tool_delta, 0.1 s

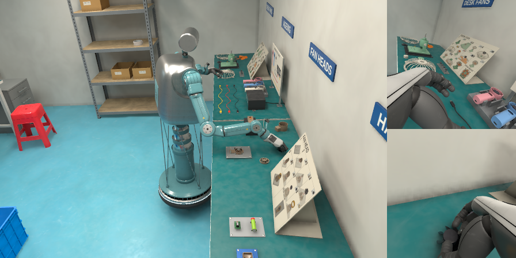R 462 1034 1497, 43 85 31, 59 0 -81, 16, tips 17 25 107, 18 69 106, 6 43 74. L 180 895 2471, 84 50 -20, -24 0 -97, 74, tips 15 -2 125, 24 -91 125, 6 -91 125. Base. Camera 1045, -3 50 87, 100 7 0

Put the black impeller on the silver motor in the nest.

R499499502500500500495t501505500i500497502m500500499 L500500500500500500501t500500500i500500500m500500500 B500500500
